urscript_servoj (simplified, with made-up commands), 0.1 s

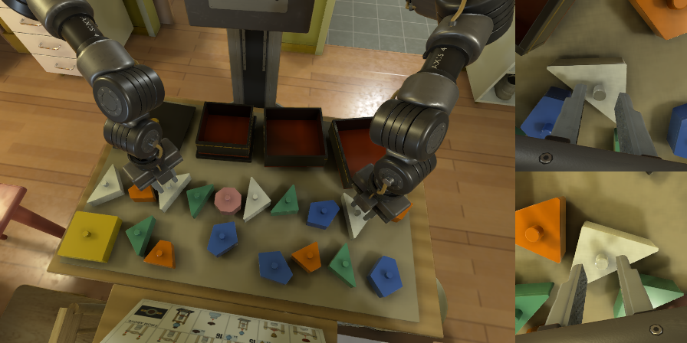R joints 109 10 -127 78 -61 26 110, 608 -155 69, -1 0 -100, -75 67 0, 31. L joints 108 24 -128 70 -67 26 84, 636 315 72, 0 0 -100, 78 63 0, 30. Torso joints 642. Base. Camera 884 85 696, -46 -3 -89, -8 100 1
right: servoj([1.9111, 0.1773, -2.2146, 1.3601, -1.0667, 0.4498, 1.9148])
right: rq_move(184)
left: servoj([1.8874, 0.4230, -2.2379, 1.2150, -1.1632, 0.4520, 1.4716])
left: rq_move(186)
set_torso([0.642])
set_base([0.000, 0.000, 0.0000])

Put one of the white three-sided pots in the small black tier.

right: servoj([1.9097, 0.1767, -2.2150, 1.3577, -1.0655, 0.4492, 1.9162])
left: servoj([1.8691, 0.4269, -2.2123, 1.2026, -1.1801, 0.4325, 1.4613])
set_torso([0.643])
set_base([0.000, 0.000, 0.0001])
